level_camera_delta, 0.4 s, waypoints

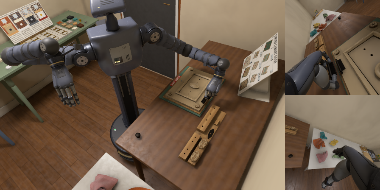R -375 600 607, 0 100 0, 38 0 -93, 96, tips 15 -12 123, 21 106 124, 4 106 125, -13 107 122, -28 104 102. L 327 979 871, 0 100 -1, 61 0 79, 28, tips 17 -18 107, 16 -77 108, 7 -45 62, -10 -42 56, -22 -42 51. Base. Camera 1052, -8 72 68, 99 11 0

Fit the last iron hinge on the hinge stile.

R500500500500500500500t500500500 L551501592501500500485t500490497i501511497m500500500r500500500l500500500 B500500500
